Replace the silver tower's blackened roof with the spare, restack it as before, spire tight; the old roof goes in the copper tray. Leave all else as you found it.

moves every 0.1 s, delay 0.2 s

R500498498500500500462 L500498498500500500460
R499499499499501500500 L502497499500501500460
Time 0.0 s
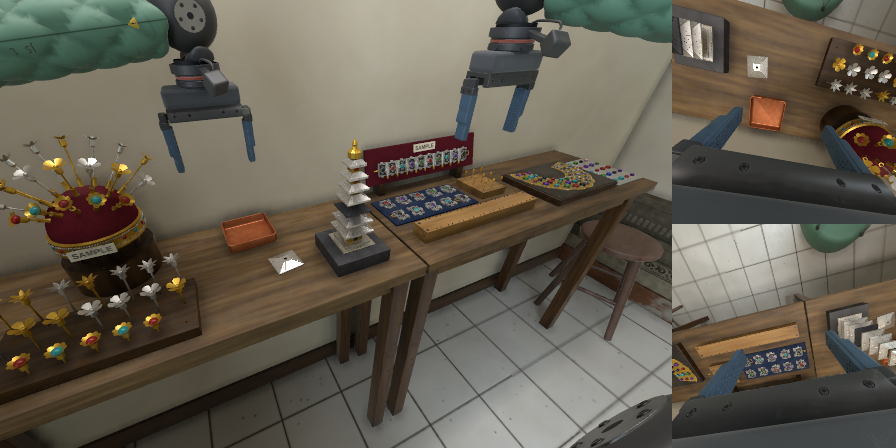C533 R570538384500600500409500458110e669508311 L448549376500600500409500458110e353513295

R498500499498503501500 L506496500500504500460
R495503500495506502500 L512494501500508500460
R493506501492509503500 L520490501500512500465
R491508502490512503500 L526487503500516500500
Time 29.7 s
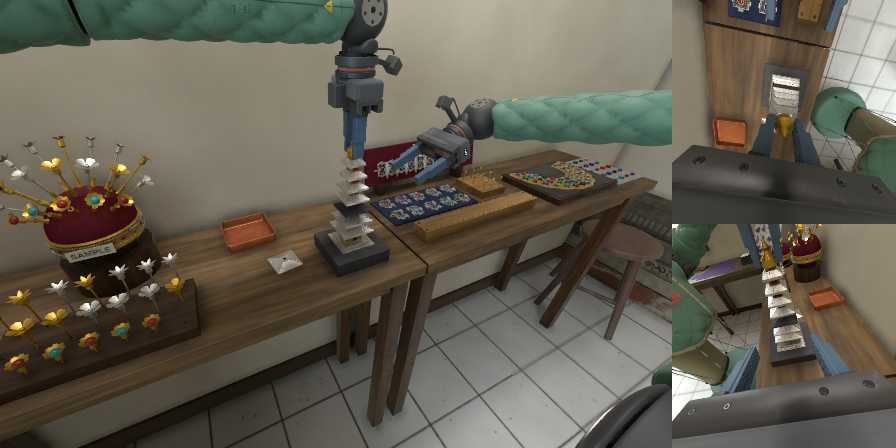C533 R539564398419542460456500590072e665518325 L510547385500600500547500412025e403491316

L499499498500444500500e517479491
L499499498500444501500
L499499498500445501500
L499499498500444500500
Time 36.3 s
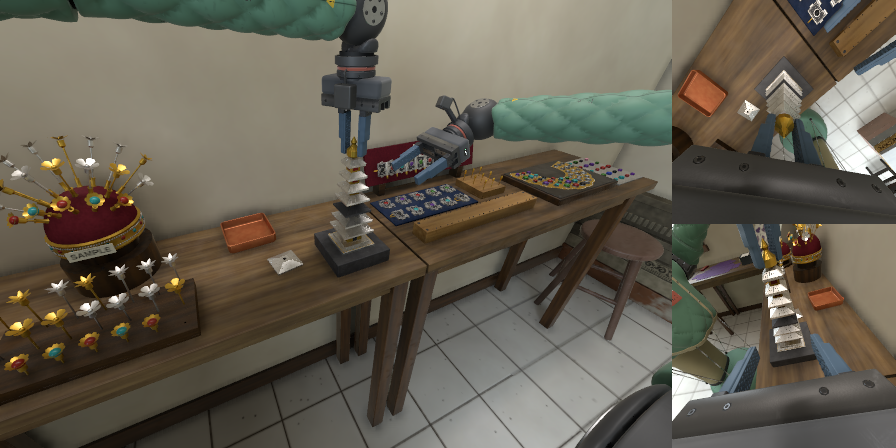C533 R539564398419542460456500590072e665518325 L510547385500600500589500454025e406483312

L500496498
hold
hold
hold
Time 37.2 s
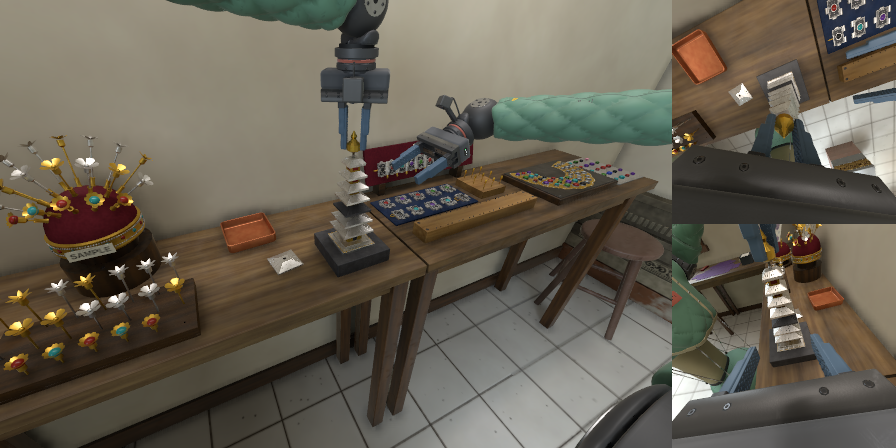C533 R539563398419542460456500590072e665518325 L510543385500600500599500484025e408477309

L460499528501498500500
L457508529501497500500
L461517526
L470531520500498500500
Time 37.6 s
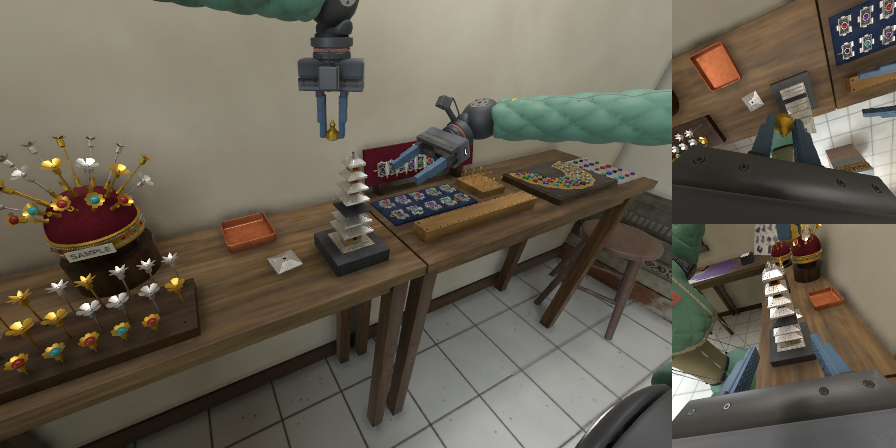C533 R539563399419542460456500590072e665518325 L496542395500600500599500487025e401481309

L480542513500497501500e496524514
L487550507e498525515
R500499498 L493550503501498500500e499524514
R496500496 L495553502e499528515
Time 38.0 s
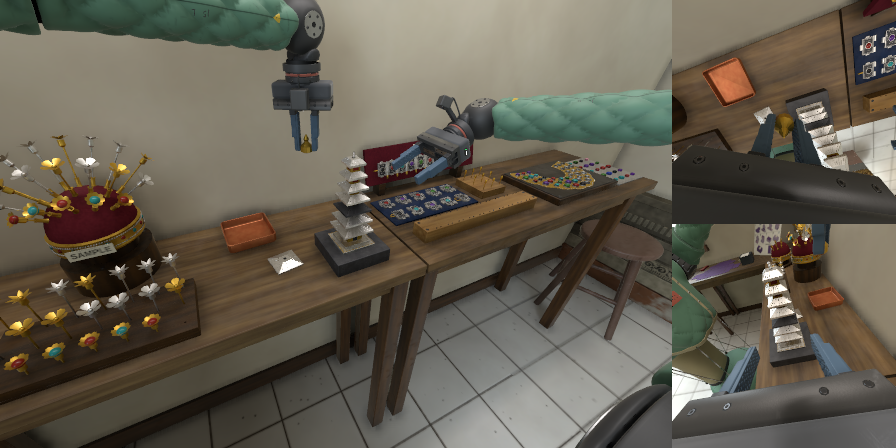C533 R539564398419542460456500590072e665519325 L485556403500600500600500491025e397489312

R490502493 L495552501500498500500e501528516
R480506488 L496552501e502530517
R472509484500501500500 L498553500e503530516
R467512482 L499552499e504530515
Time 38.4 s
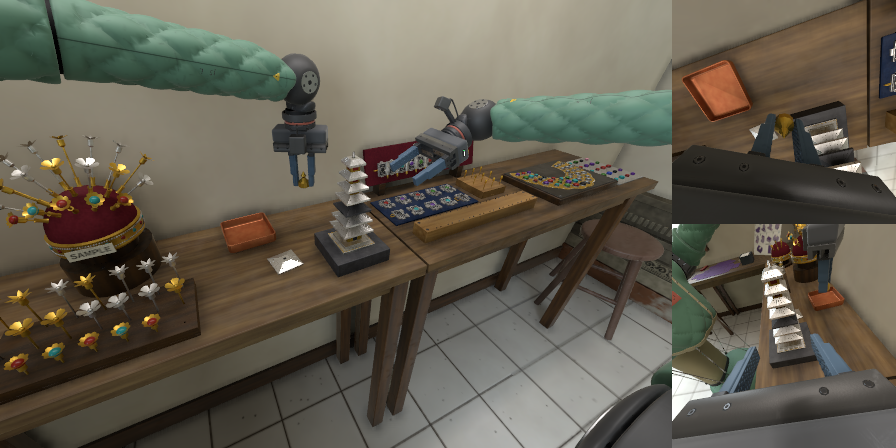C533 R536565397419542460456500590072e664517326 L483578405500600500600500493025e395498317

R469511484 L500546499e505528514
R477508487 L500534499
R486503492 L500524498
R494500495 L500514498
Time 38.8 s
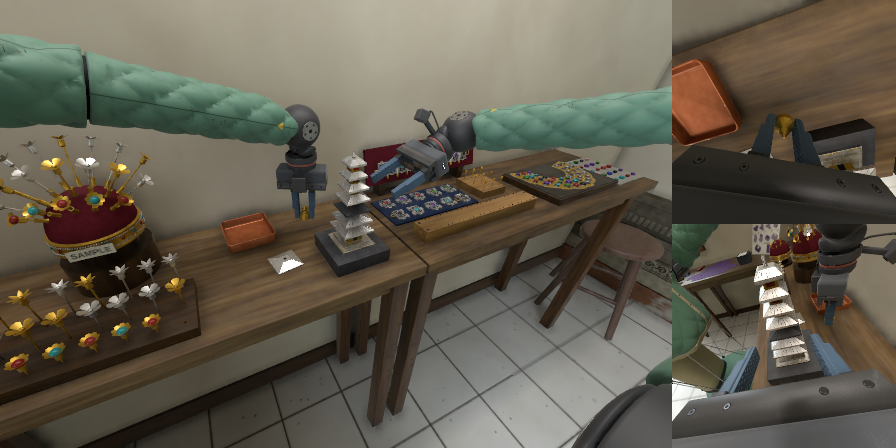C533 R524570391418542461457500590072e659514330 L483599405500600500600500493025e395507321

L500509498501500500519
L500504499
hold
hold
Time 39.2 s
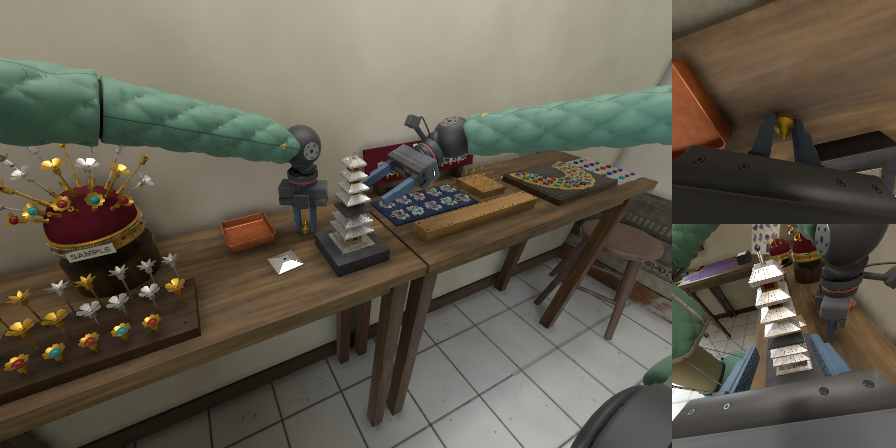C533 R521571390418542461457500590072e659513331 L483606405500600500600500493026e395509322

R499498498
hold
hold
hold
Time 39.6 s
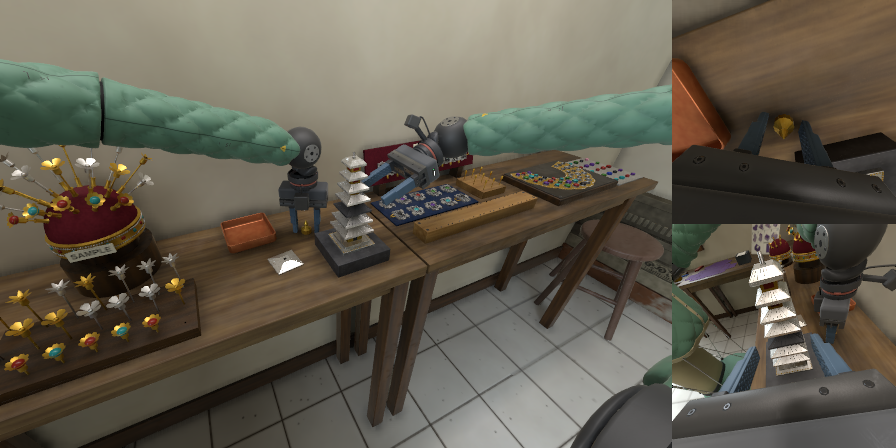C533 R521571390418542461457500590072e659513331 L483606405500600500600500493044e395509322

R495499496 L499493498500500500530
R490500494 L499486498
R483500491 L499474499
R479499489 L500464499
R478499487 L500454499
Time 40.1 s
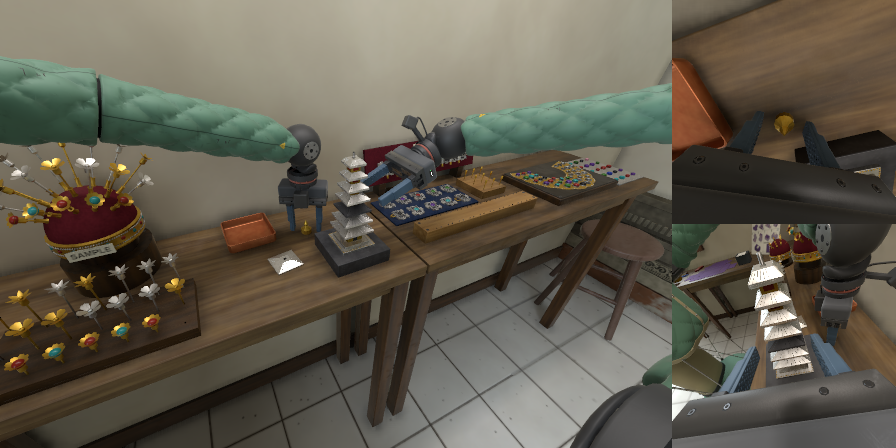C533 R519571389418542461457500590072e658513332 L483604405500600500600500493066e395508321

R480498488e484489513 L500450498
R483498491e485490512 L500451498e506484495
R487498493 L499458499e507487497
R493499495 L499469499e506493499
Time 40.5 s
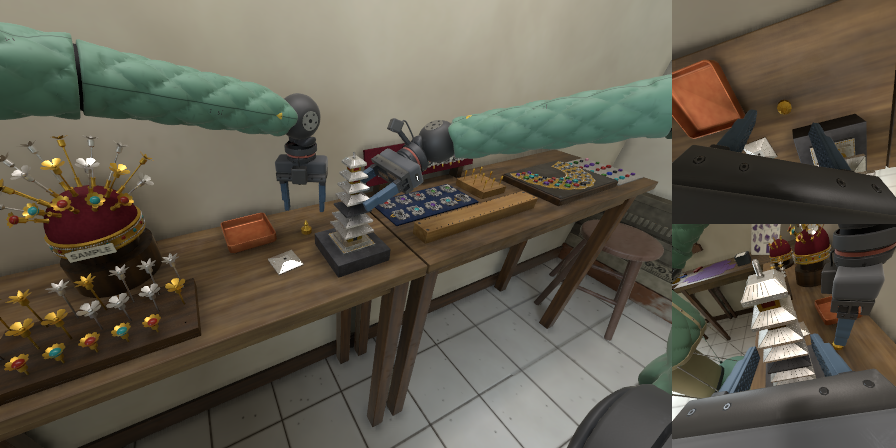C533 R510571384418542461457500590072e652507336 L483585404500600500600500493074e395499317

L500480499e505499502
L500490499e505503504
Le505505505
hold
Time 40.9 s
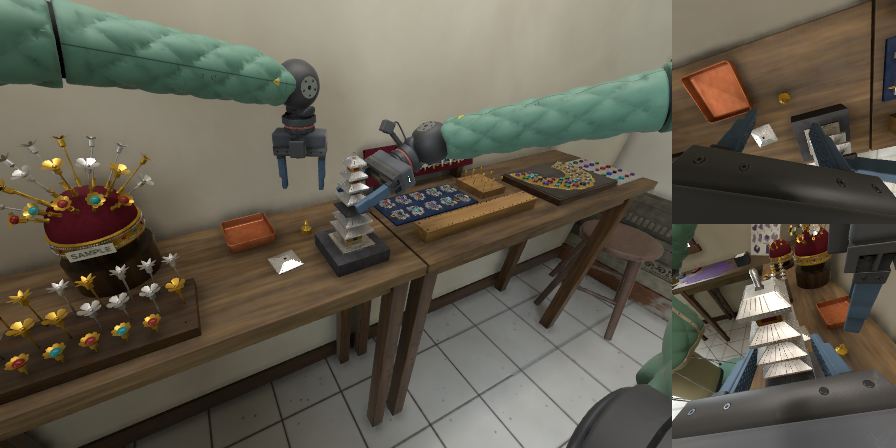C533 R507572383418542461457500590072e651507337 L483574405500600500600500493074e395495315

R499498498500500500460
R500498498500500500460
R500498498500500500460
R500498499501500500460
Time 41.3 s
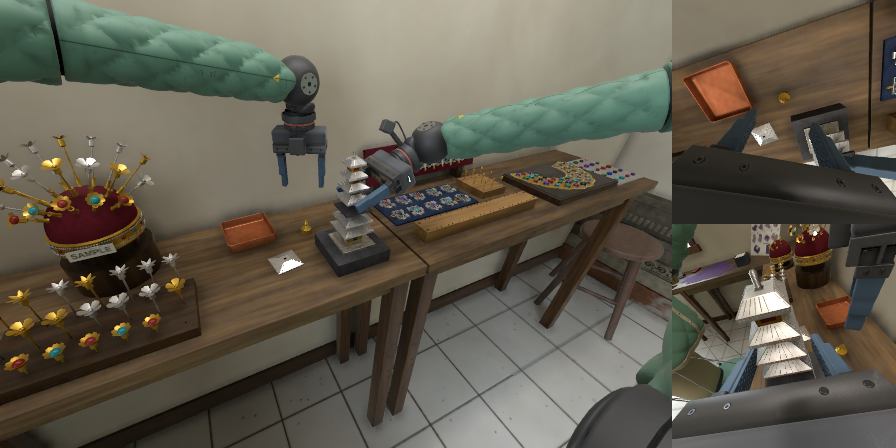C533 R507572383418542461457500590069e651507337 L483573405500600500600500493074e395495315

R500498499501500500490
R500498498500500500490
R500498498500500500490
hold
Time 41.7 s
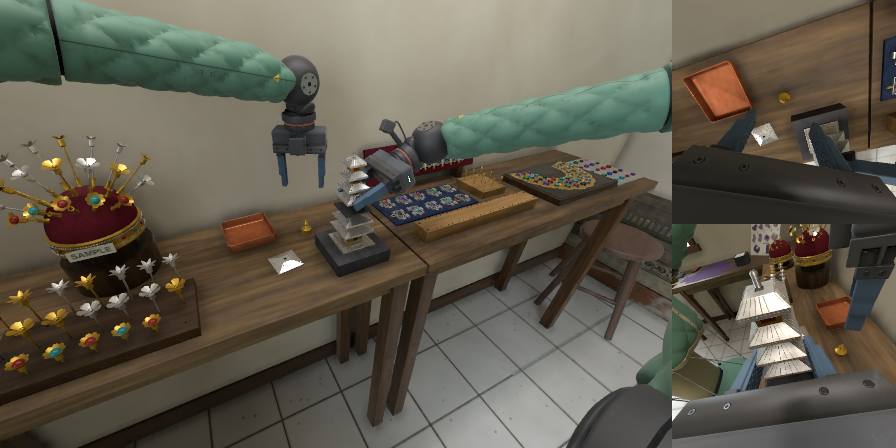C533 R507572383418542461457500590053e652507337 L483574405500600500600500493074e395495315

hold
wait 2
R500495499
R500490499
R501481498
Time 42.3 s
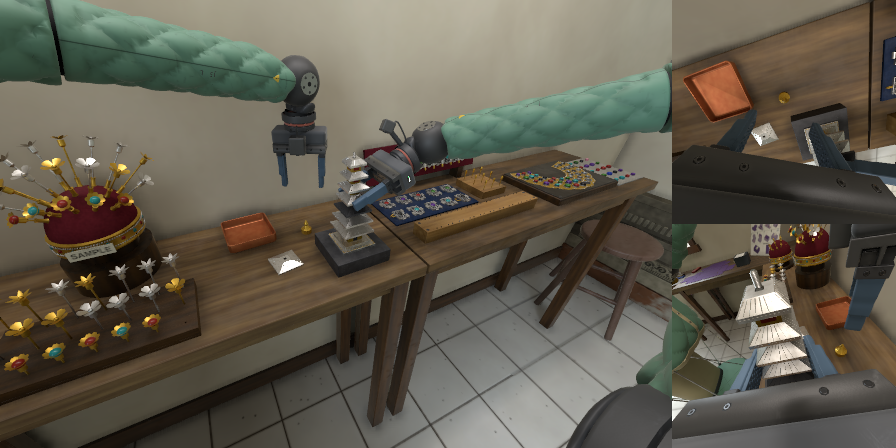C533 R507571383418542461457500590053e652507337 L483574405500600500600500493074e395495315

R501474498
R500468499
R500466499
R500465498
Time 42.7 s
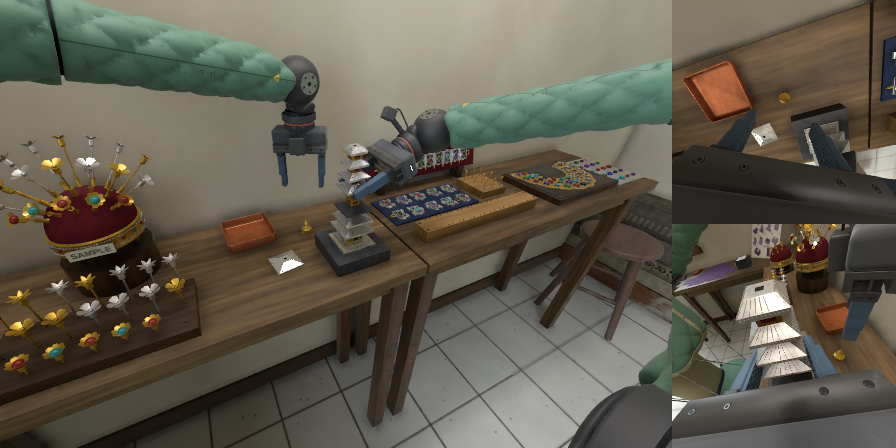C533 R507563383418542461457500590053e652504334 L483574405500600500600500493074e395494315

R500467498
R500467498e495488497
R503468499 L500498497
R513474505 L499497492502499500500
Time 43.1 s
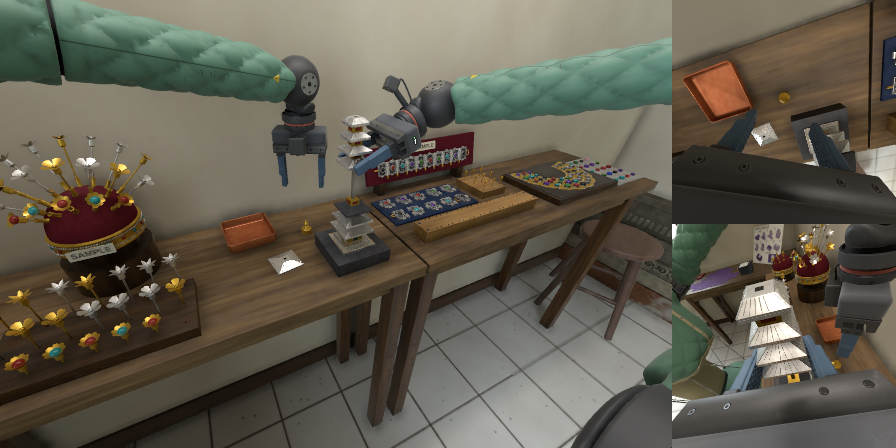C533 R507549383418542461457500590053e653500331 L483574405500600500600500493074e395495315

R525481511 L498496485504498500500
R534491515 L498495472507496501500
R539496517 L497493460511494502500
R540498517e510515496 L496490451513492502500
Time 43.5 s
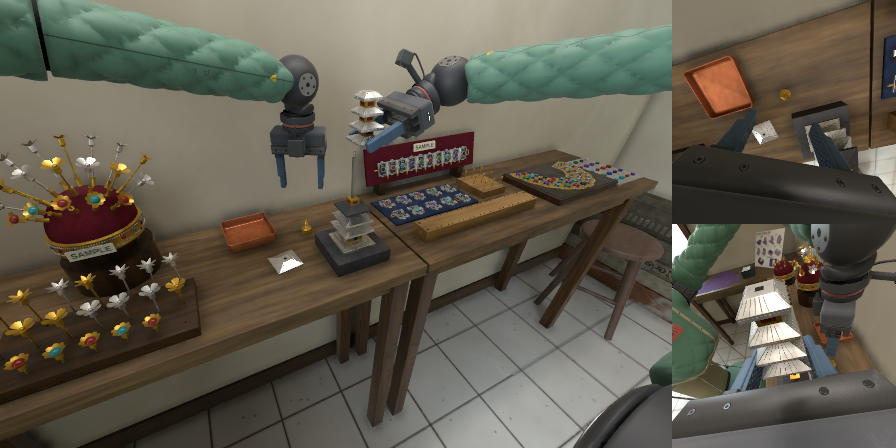C533 R516542387418542461457500590053e657502326 L482573399499600506600501496074e392490311

R540498517 L496489446514491502500
R539498517 L496490445514491503500e498459466
R538499517 L497491448515491503500
R534499516 L504491456515490503500
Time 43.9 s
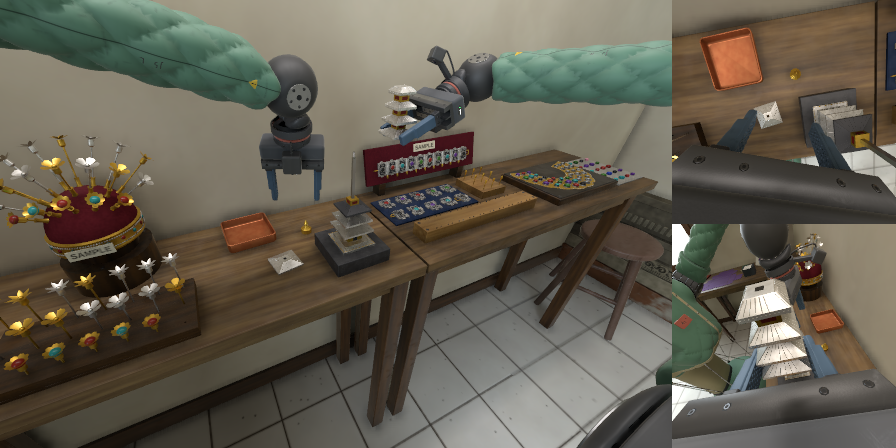C533 R533542395418542461457500590053e663509323 L481569379494597525600504509074e386474296

R527499512 L511492467515490503500
R519499508 L524493482516490503500
R511499504 L535495497516490503500
R505498501 L545498512516490503500e575484516
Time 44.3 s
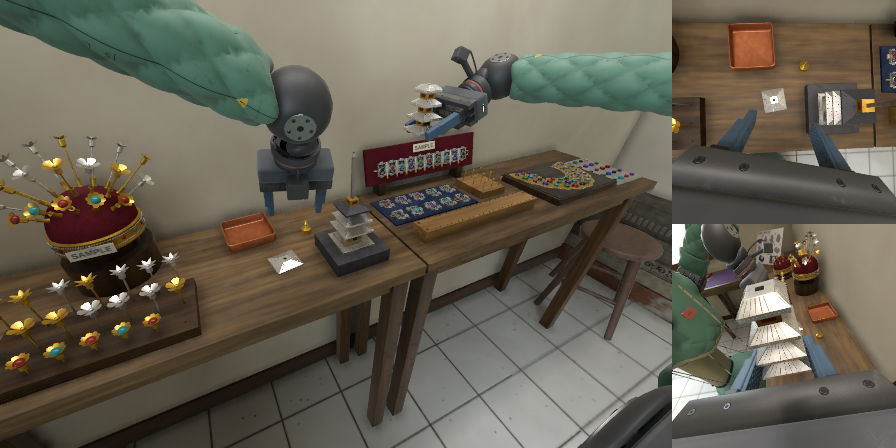C533 R544542401418542461457500590053e666515322 L485567365485588544597505524074e396458286

L548498521515490503500e578492520
R500498498 L546498523514491503500e574499520
R499498498 L541498521513493502500e566504518
L529498515510495501500
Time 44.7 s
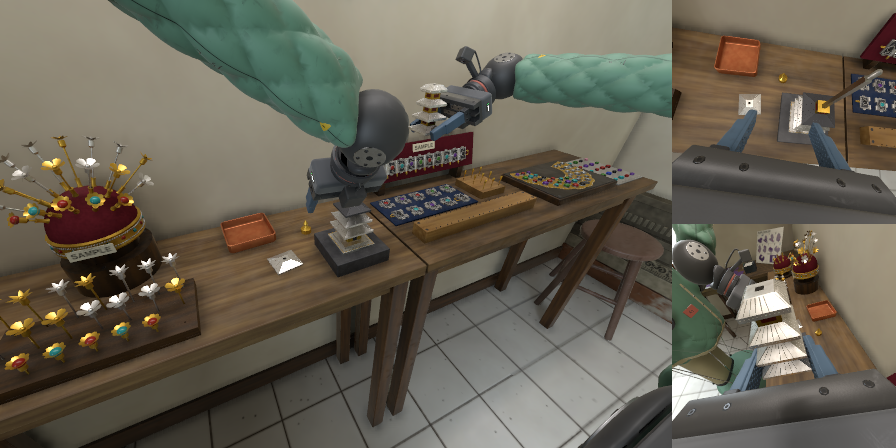C533 R545542402418542461457500590053e665515321 L504566372474576559593503538074e425452291

L517498508506497501500
L507498503
L503499501
L500499500501500500500
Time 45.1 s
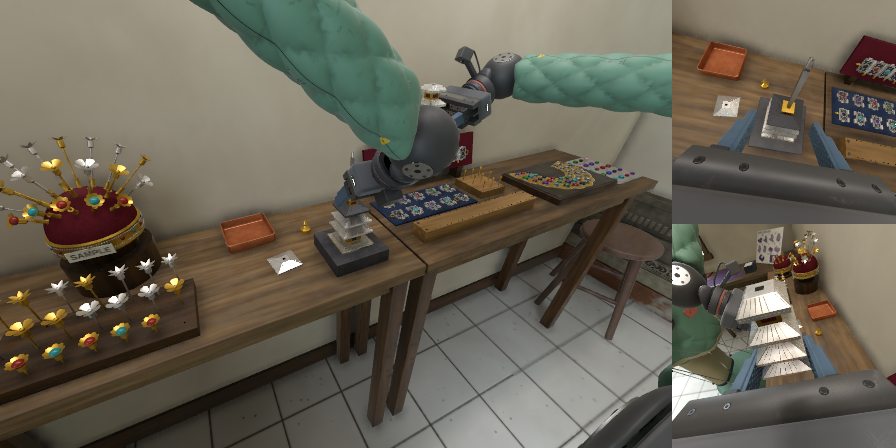C533 R545542402418542461457500590053e665515321 L513566377469570565590500543074e439453294

L500499499
hold
hold
L498501502
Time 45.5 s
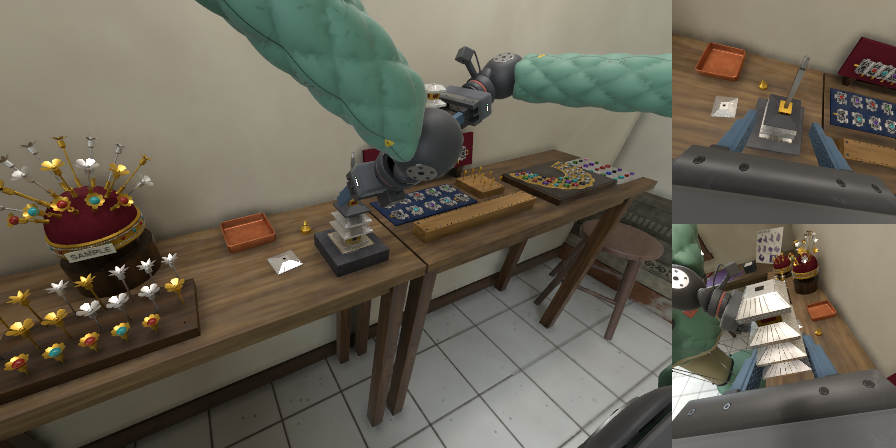C533 R545542402418542461457500590053e665515321 L513566377469569565590500543074e439453294

L496504506
L494510511
L493513515
L493513514
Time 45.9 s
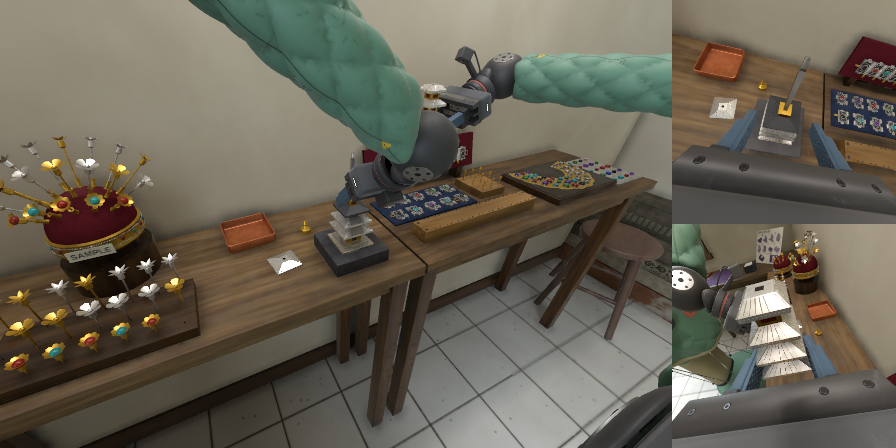C533 R545542402418542461457500590053e665515322 L512569380469569565590500543074e439455296

L493511511e505513513
L495508508e505510511
L497505506e505510510
L498502503500499500500e503508509
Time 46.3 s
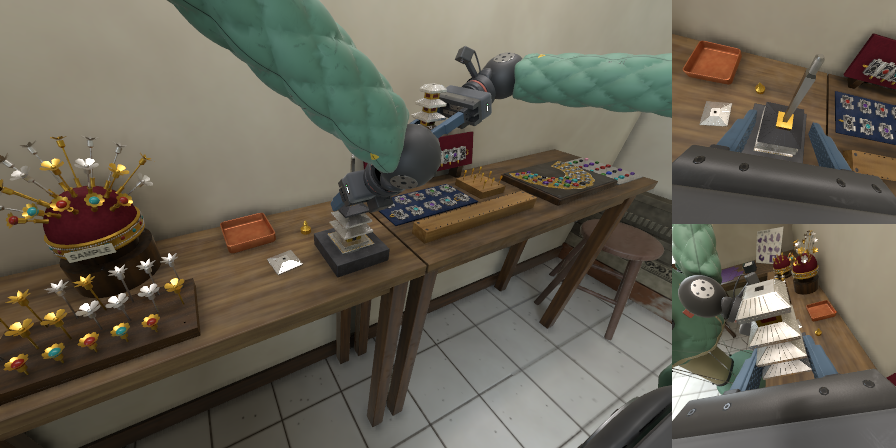C533 R545542402418542461457500590053e666515321 L510574386469569565590500543074e439458299

L498501500e503507507
Le503505505
L500499498500500500460
L500498498500500500460
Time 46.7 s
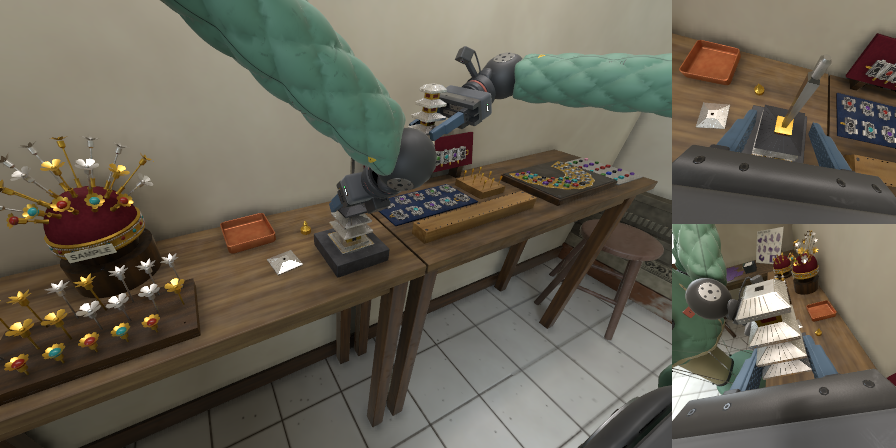C533 R545542402418542461457500590053e666515321 L509575387468570565590500544074e440459300

L500498498500500500460
L500498499500500499490
L500498499500500499490
L500498499501501500490
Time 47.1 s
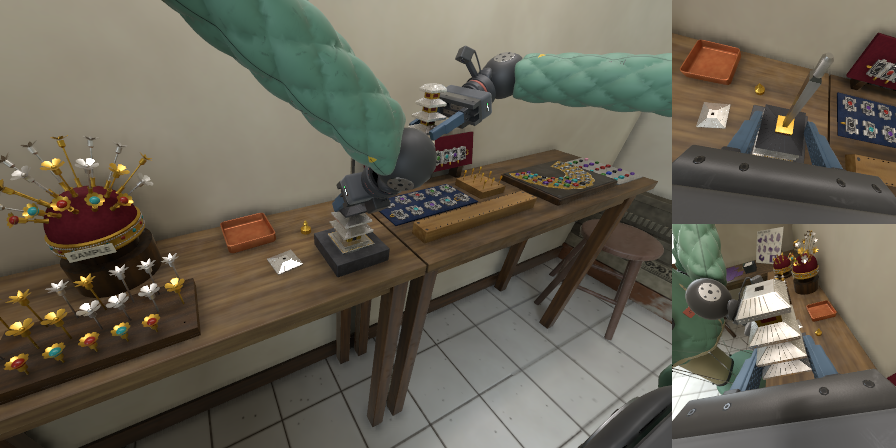C533 R545542402418542461457500590053e666515321 L509575387468570564590500544059e440459300

hold
L500498499500500500500
hold
hold
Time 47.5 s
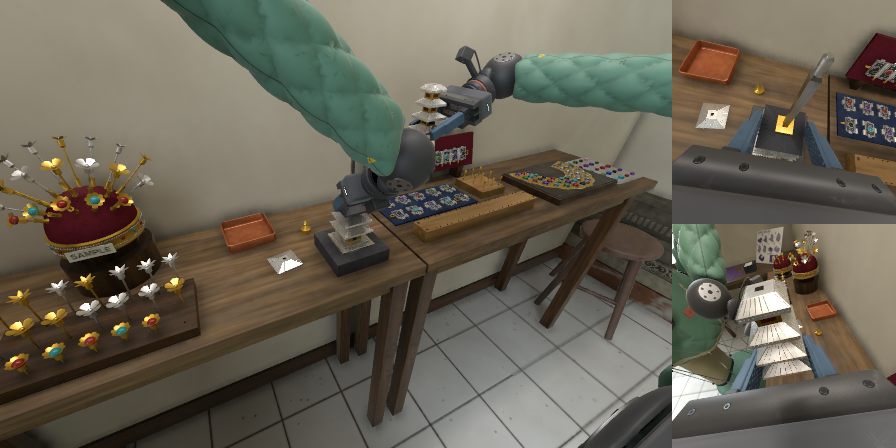C533 R545542402418542461457500590053e666515321 L509575387469569565590500543059e440459300

hold
L500493499
L499487499
L499477498
L500469498
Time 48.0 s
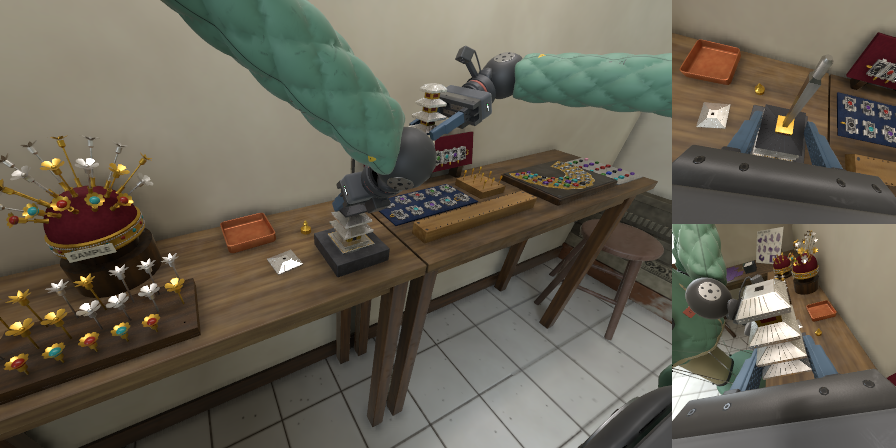C533 R545542402418542461457500590053e666515321 L509574387468570564590500544059e439458299

L500464499e496491491
L500463499
L499461499
L499461499
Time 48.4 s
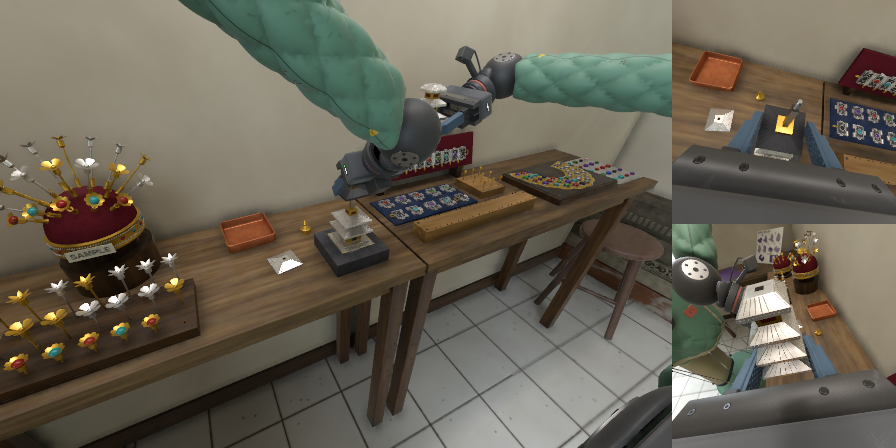C533 R545542402418542461457500590053e666515321 L509563387469570564590500544059e436453294

L499462499
L498464499e496494492
L488467502
L475475505
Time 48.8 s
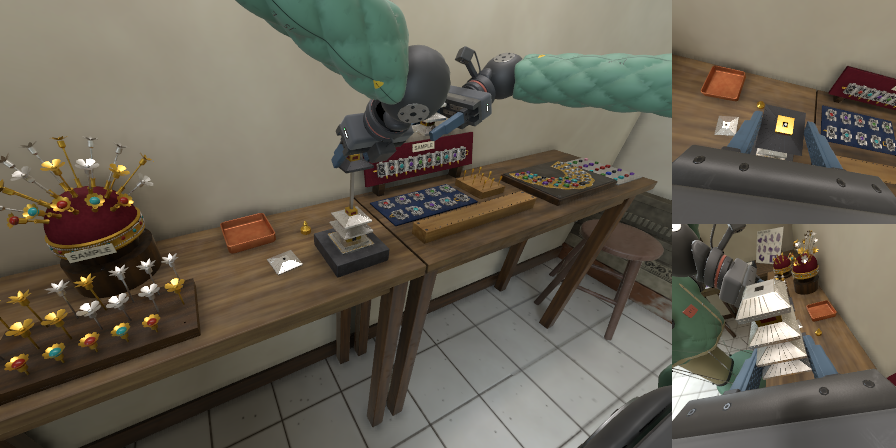C533 R545542402418542461457500590053e666515321 L509547387469570564590500543059e431449288

L459485509
L448495512
L444504513e466508500
L446510513e470510502
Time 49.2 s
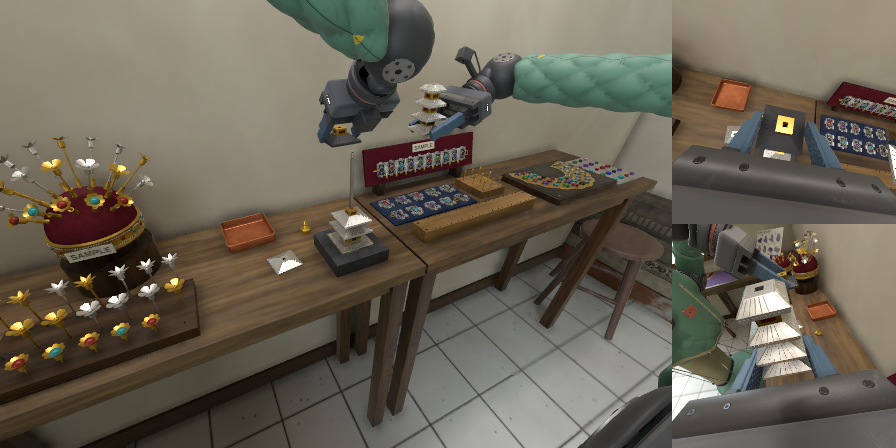C533 R545542402418542461457500590053e665515322 L497539390469570564590500543059e418449285

L450520511e473513507
L456529511501499500500e477518513
L457537511e481520517
L459539510500499500500e483522518
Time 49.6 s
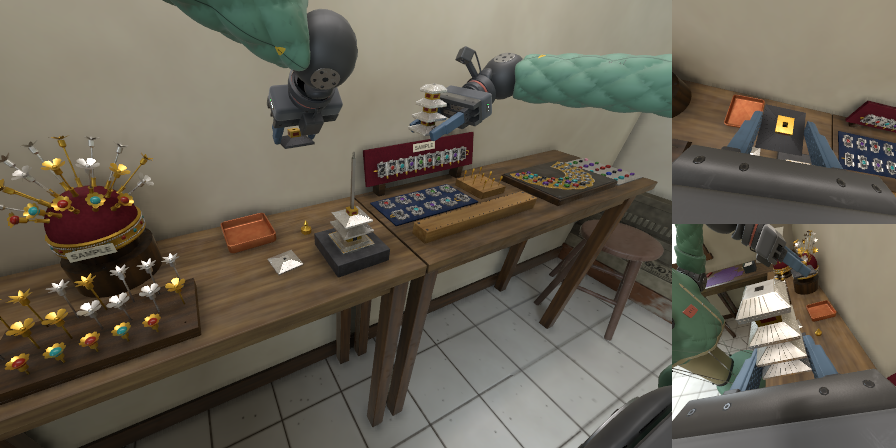C533 R545542402418542461457500590053e666516321 L476546396469570564590500543059e406452284

L459540509500499500500e483523518
L461539509e483525518
L462541509500499500500e484526520
L465542509e486527521
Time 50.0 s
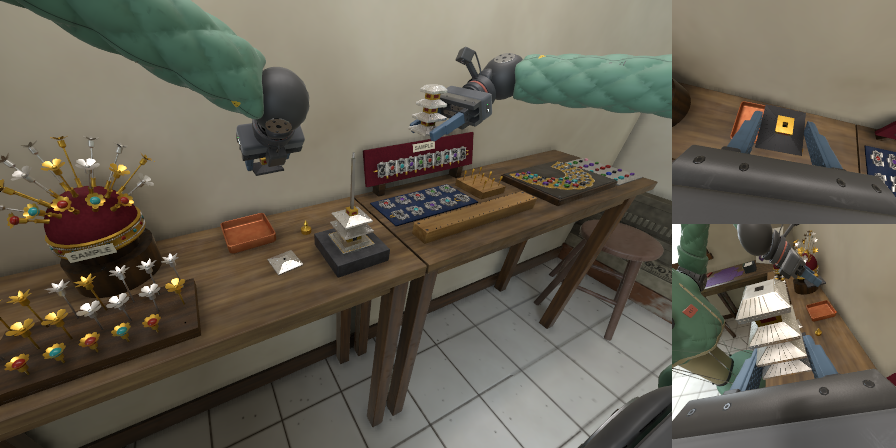C533 R545542402418542461457500590053e666516321 L462560400468570564589500545059e400458288

L471546507500499500500e478538526
L479549504e474548529
L489545501e482544528
L496535500e488538523
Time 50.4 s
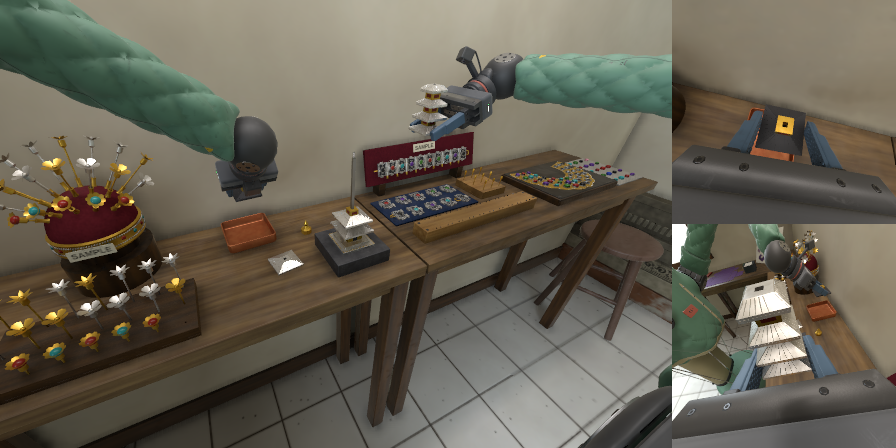C533 R546542402418542461457500590053e666516321 L446581404467570563589500546059e388473297

L500524498e489534519
L500514498e489528514
L499505498e495517509
L499501499
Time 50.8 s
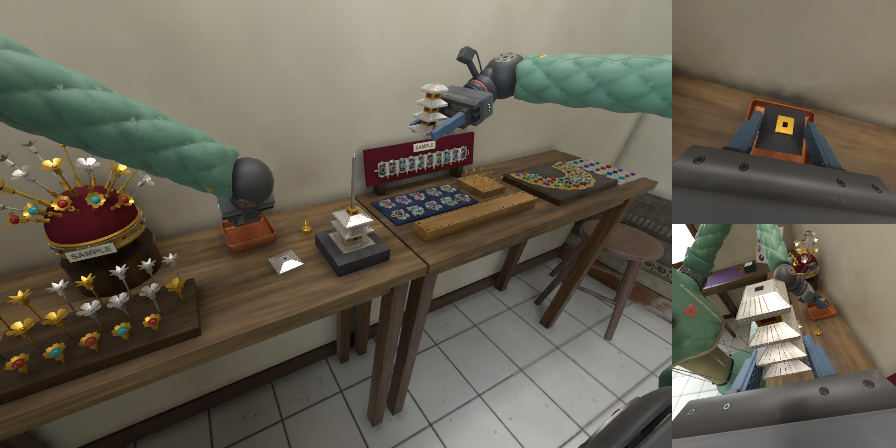C533 R546542402418542461457500590053e667516321 L445595405467570564589500546059e382485302

hold
hold
hold
hold
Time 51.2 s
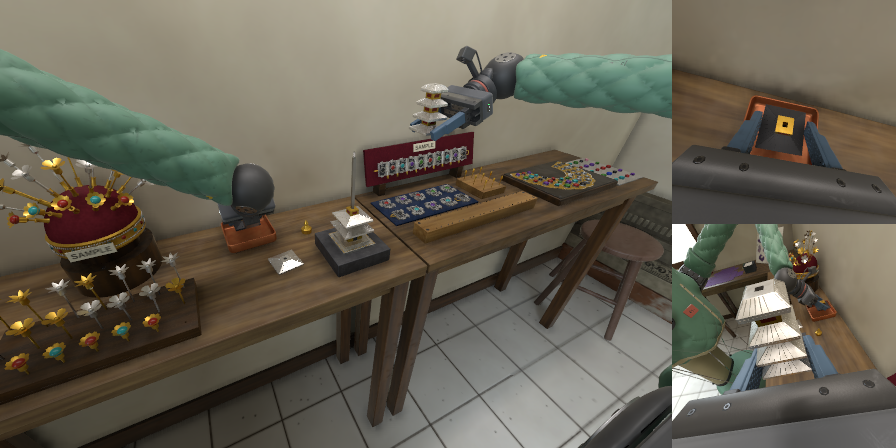C533 R546542402418542461457500590053e667516321 L445596405467570564589500546059e382486303

L500503499
L500509499
L499515499
L499517499
L499513499
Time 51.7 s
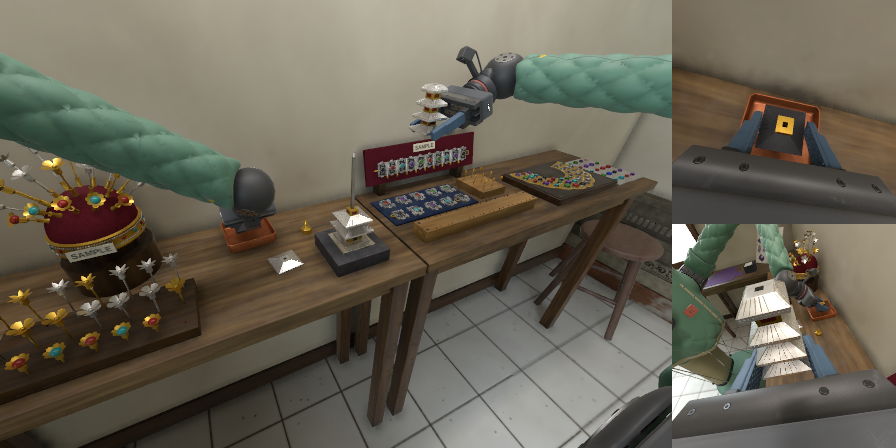C533 R546542402418542461457500590053e666516321 L445600405467570564589500546059e381489304

L500508498e506508509
L500503498
L500500498501500500510
L500499499500500500509
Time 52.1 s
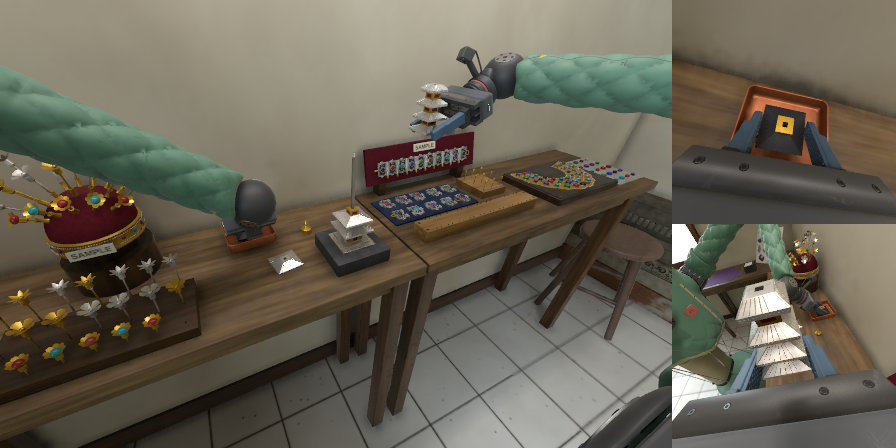C533 R546542402418542461457500590053e667516321 L445604405467570564589500546059e382491306

L499499499
hold
hold
hold
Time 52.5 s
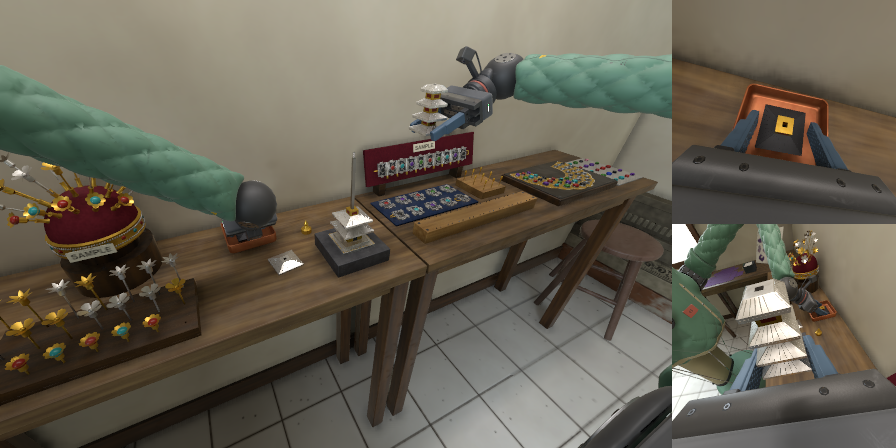C533 R546542402418542461457500590053e666516321 L445604405467570564589500546068e382491306

L500492499
L500484499
L500468499e503487493
L501459496500499500510e504480489
L512460486501498500500e509479491
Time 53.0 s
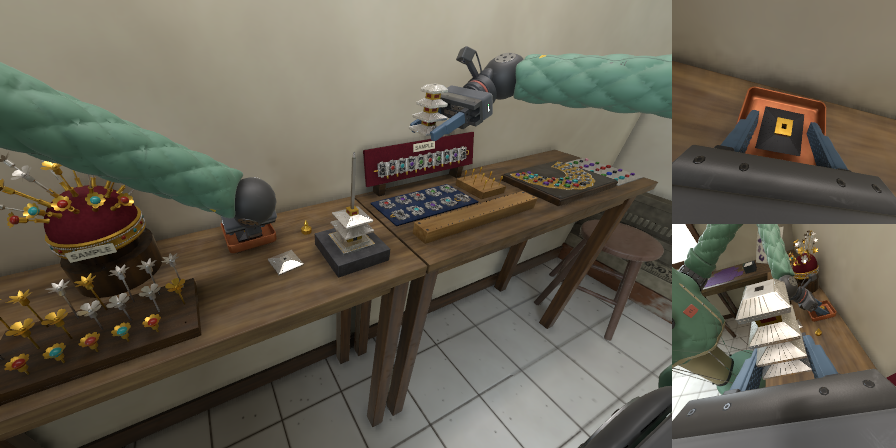C533 R546542402418542461457500590053e667516321 L445601405467570564589500546068e382488304

L524472475500497500500e515483497
L533488466500496500500e523489505
L538498461500495500500e528493511
L540504458500495500500e531496514
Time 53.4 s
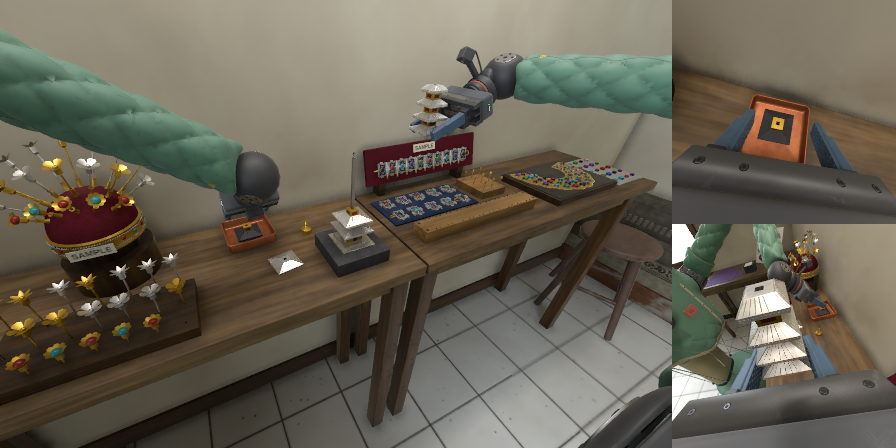C533 R546542402418542461457500590053e667516321 L451587399465570563587500549078e386479300

L538505460500495500500e532498515
L533513465500496500500e531505518
L526522473500497500500e527512521
L514523484e518515519
